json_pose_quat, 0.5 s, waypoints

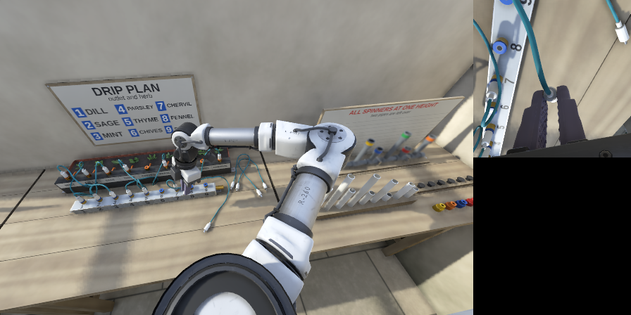R 623 114 123, -13 20 -97, -86 -51 1, 12. Base. Head -9 46. Camera 249 -13 656, 68 -11 -72, -15 -99 0
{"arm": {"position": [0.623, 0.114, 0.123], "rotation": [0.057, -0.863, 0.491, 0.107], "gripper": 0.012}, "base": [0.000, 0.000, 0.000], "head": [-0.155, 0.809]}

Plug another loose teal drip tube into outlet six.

{"arm": {"position": [0.668, 0.210, 0.121], "rotation": [-0.041, -0.957, 0.212, -0.195], "gripper": 0.000}}
